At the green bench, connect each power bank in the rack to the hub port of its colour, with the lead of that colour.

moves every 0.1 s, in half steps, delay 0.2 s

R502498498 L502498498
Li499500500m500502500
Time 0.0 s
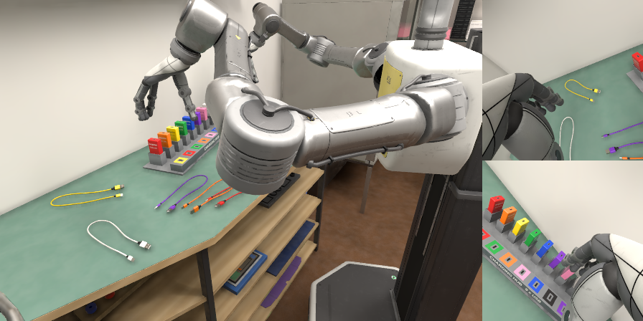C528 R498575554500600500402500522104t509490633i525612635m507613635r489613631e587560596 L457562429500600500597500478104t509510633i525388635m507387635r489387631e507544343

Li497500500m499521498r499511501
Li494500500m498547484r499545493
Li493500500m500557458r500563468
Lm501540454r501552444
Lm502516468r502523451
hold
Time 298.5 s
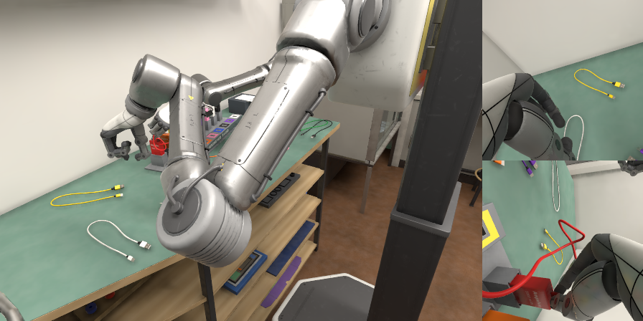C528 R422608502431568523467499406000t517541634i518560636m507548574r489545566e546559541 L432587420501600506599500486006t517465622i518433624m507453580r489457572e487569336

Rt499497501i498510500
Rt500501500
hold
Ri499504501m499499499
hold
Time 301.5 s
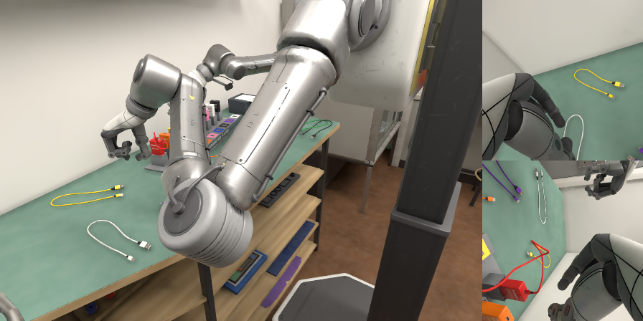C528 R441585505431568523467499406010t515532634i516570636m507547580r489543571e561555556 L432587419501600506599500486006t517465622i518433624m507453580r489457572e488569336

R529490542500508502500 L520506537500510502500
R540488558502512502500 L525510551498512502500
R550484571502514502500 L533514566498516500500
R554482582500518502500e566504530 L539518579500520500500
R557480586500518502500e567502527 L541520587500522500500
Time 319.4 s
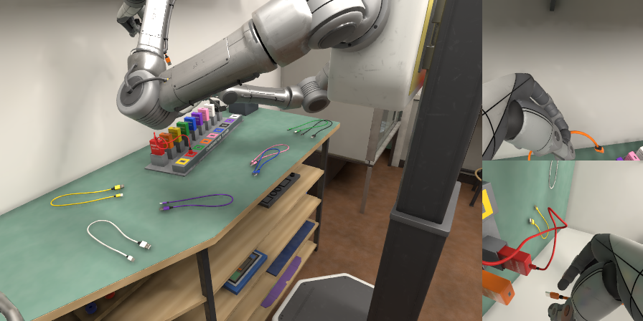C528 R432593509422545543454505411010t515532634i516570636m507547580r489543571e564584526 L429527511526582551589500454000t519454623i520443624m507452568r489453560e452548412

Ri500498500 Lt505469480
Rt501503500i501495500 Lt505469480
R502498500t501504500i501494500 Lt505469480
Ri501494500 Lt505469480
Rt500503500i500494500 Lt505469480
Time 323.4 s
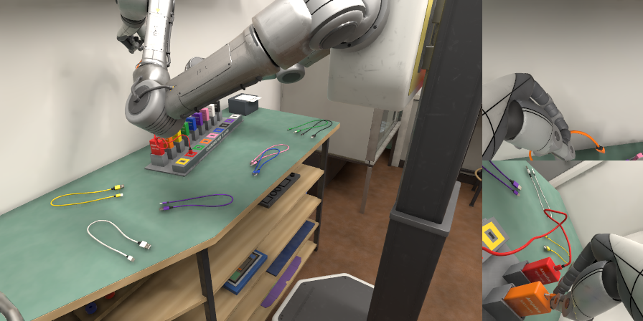C528 R426606515452587505465486407000t517541634i518556636m507549568r489546560e544559537 L424539517526582551589500454000t519454623i520443624m507452568r489453560e455554413

R508500499507496519500t504535481 Lt505469480
R510502496507496519500t504535482 L504498499t505469480
R510502498507498519500t504536482 L506498499t505469480
R510504498508496521500t504536481 L506500497t505469480
R510506498508492521500t504536481 L508500497t505469480
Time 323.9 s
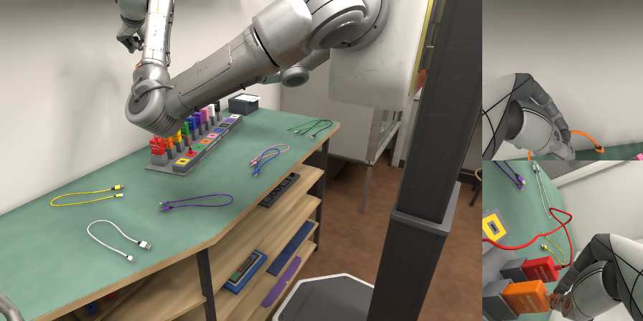C528 R426606515441580507469486406000t517541634i518556636m507549568r489546560e549564538 L424539517526582551589500454000t519454623i520443624m507452568r489453560e455553413

R510508498505492519500t504536481 L508500499t505469480
R508510497504498513500t504536482 L506502499t505469480
R506510497503504508500t504536482 Lt505469480
Rt504535482 Lt505469480
Rt504535482 L500500500t505469480
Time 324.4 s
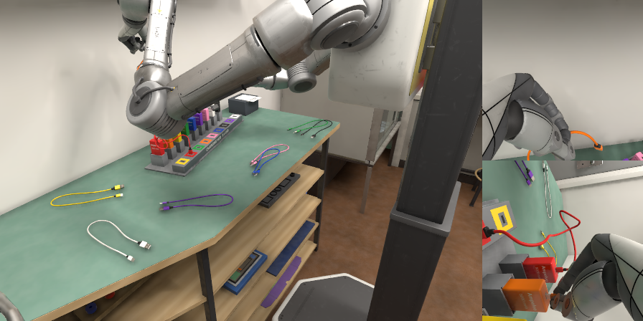C528 R427606515427568509476487404000t517541634i518556636m507549568r489546560e555569538 L425540517526582551589500454000t519454623i520443624m507452568r489453560e455554412

Rt504536482 Lt505469480
Rt504536482 Lt505469480
Rt504535482 Lt505469480
Rt504535482 Lt505469480
R504508499498500498500t504535482 Lt505469480
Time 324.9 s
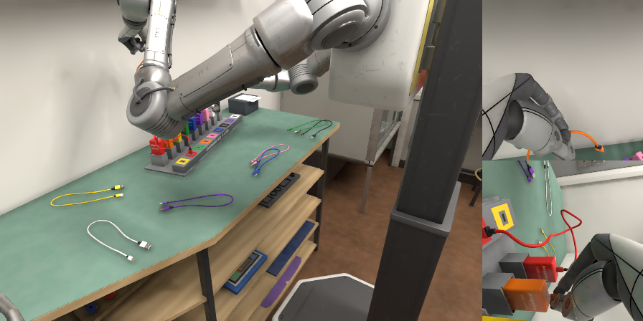C528 R428606515427567511475487404000t517541634i518556636m507549568r489546560e556571538 L425540517526582551589500454000t519454623i520443624m507452568r489453560e456554412

R504512499496500499500t504535482 Lt505469480
R504514499496498499500t504535482 Lt505469480
R502514500t504535482 Lt505469480
R502516502498498498500t504535482 Lt505469480
R502518500t504535482 Lt505469480
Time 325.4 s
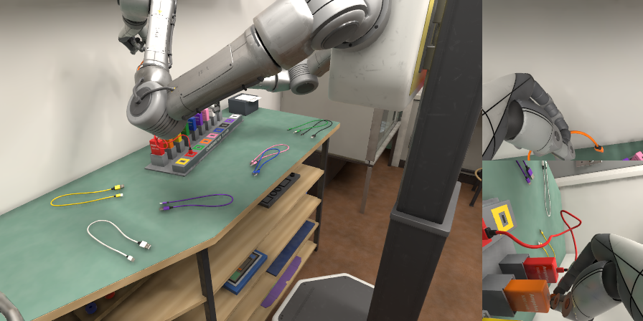C528 R428607514427567509475486404000t517541634i518556636m507549568r489546560e556571538 L425540517526582551589500454000t519454623i520443624m507452568r489453560e456554412

Rt504535482 Lt505469480
R502512500t504535482 Lt505469480
Rt504535482 Lt505469480
Rt504535482 Lt505469480
Rt504535482 Lt505469480
Rt503535482 Lt505469480
Rt503535482 Lt505469480
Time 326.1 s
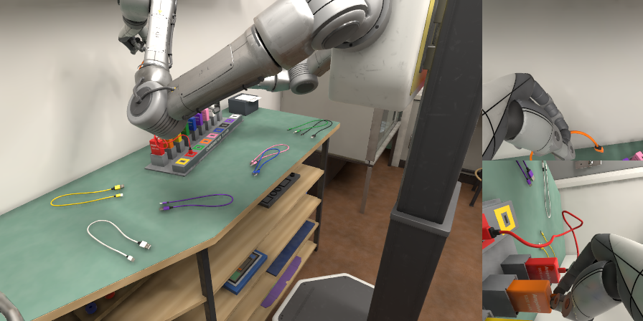C528 R428608515426567508476485404000t517541634i518556636m507549568r489546560e556570538 L425540517526582551589500454000t519454623i520443624m507452568r489453560e456554412

Rt503535482 L498500500t505469480
Rt503535482 Lt505469480
Rt503535482 Lt505469480
Rt503535482 Lt505469480
Rt503535482i508461476 Lt505469480
R502512500498500498500t503535482 Lt505469480
R502514500t503535482 Lt505469480
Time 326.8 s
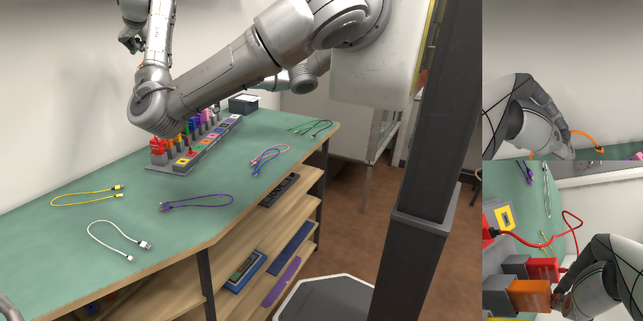C528 R428608515426567508476485404000t517541634i518556636m507549568r489546560e556570538 L425540517526582551589500454000t519454623i520443624m507452568r489453560e455554412

R500516500497498496500t503535482 Lt505469480
R502518500t503535482 Lt505469480
R502520500t505536481i508462477 Lt505469480
Rt505536481 Lt505469480
Rt505536481 Lt505469480
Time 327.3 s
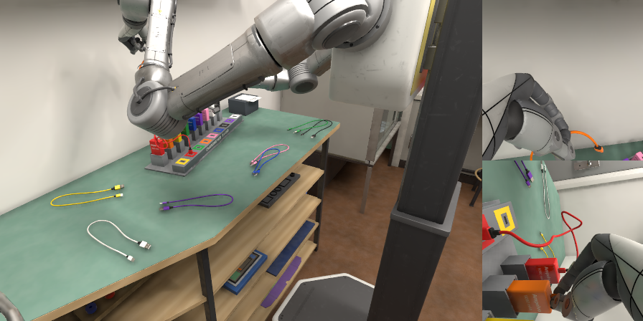C528 R428608515427568506477484404000t517542634i518556636m507549568r489546560e556570538 L425540517526582551589500454000t519454623i520443624m507452568r489453560e455554412

Rt504536481 Lt505469480
Rt504536481 Lt505469480
R502518498t504536481 Lt505469480
R502510498502502498500t504536481 Lt505469480
R501504496504504499500t503523491i505475489 Lt505469480
R501500496t501504499i501496499 Lt505469480
R502498498502502500500t500499500i500501500 Lt505469480
R502498498 Lt505469480
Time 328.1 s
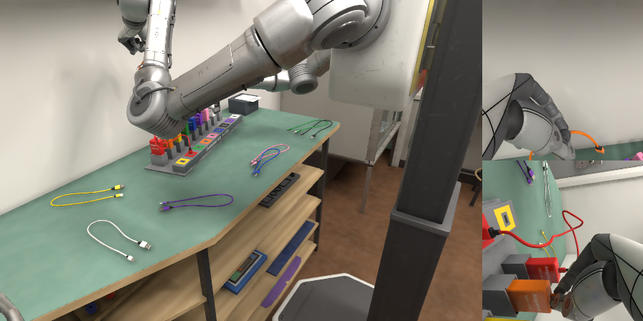C528 R428608515427567509475486404000t517541634i518557636m507549568r489546560e556571538 L425540517526582551589500454000t519454623i520443624m507452568r489453560e455554412

Rt500500499i500500499 Lt505469480
Rt500500499i500501499 Lt505469480
Rt500497499i500504499 Lt505469480
Rt499493500i499510499m500500502r500498504 Lt505469480
Rt498490501i498511500m500497505r500499506 Lt505469480
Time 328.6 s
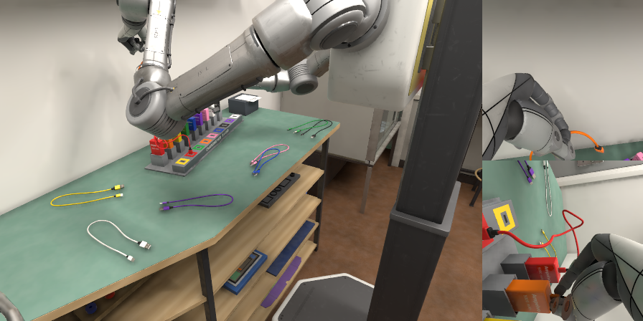C528 R428608514427568510474486404000t517539634i518559636m507549568r489546560e556571538 L425540517526582551589500454000t519454623i520443624m507452568r489453560e455554412

Rt499494501m500496507r500500507 Lt505469480
Rt499498501i499503501m500499507r500499506 Lt505469480
Rt500502500r500499505 Lt505469480
Rm500501504r500499503 Lt505469480
Lt505469480
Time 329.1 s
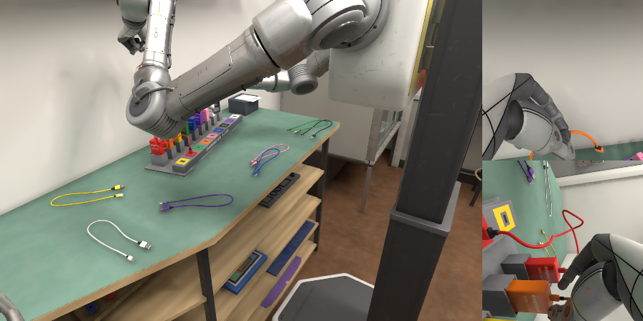C528 R428607514427568510474486404012t515530634i516571636m507546576r489544569e556571538 L425540517526582551589500454000t519454623i520443624m507452568r489453560e455554412

Rm500500502 Lt505469480
Rm500500502r500500501 Lt505469480
Lt505469480
Lt505469480
Lt505469480
L506498499t505469480
Lt505469480
Lt505469480
Lt505469480
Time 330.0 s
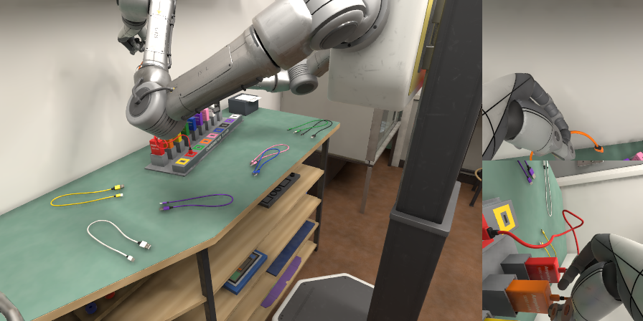C528 R428608514427568510474486404010t515532634i516570636m507546580r489544571e556571538 L425540517526582551589500454000t519454623i520443624m507452568r489453560e456555412

Lt505469480
Lt505469480
R510494496 L506496497t505469480
R515490493 L509496494t505469480
R527482492 L516498489t505469480
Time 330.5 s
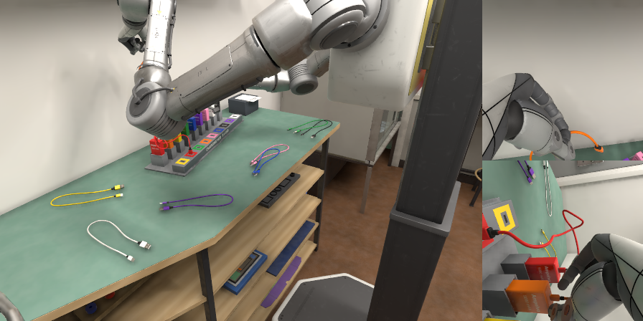C528 R428607514427568510474486404010t515532634i516570636m507546580r489544571e556571538 L425540517526582551589500454000t519454623i520443624m507452568r489453560e456555412

R539472488 L522498484t505469480
R550462486502502502500 L523498482t505469480
R559450486505504503500 L525498482t505469480
R563438488505506505500 L525498482t505469480
R567432491507508505500 L523498482t505469480
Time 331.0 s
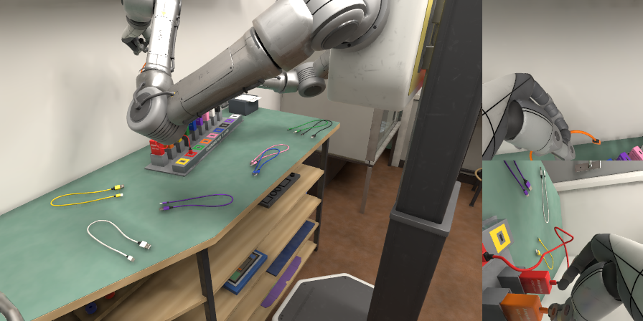C528 R437600511427567512473487404010t515532634i516570636m507546580r489544571e564574541 L429540513526582551589500454000t519454623i520443624m507452568r489453560e456557410

R566426495507510505500 L518498487t505469480
R564422498507510505500e535516500 L513498492t505469480
R555420501509512505500 L507498495t505469480
R542416509511512506500 Lt505469480
R527410516511512506500 Lt505469480
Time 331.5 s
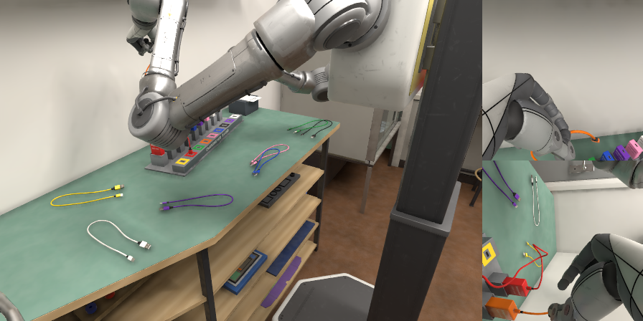C528 R455581510425562522466492406010t515532634i516570636m507546580r489544571e577580542 L434540509526582551589500454000t519454623i520443624m507452568r489453560e457559407

R514408522509512507500 Lt505469480
R506412523509512507500 Lt505469480
R503424520509510505500e469476511 Lt505469480
R503442516507508505500e475482506 Lt505469480
R502462510505506503500 Lt505469480
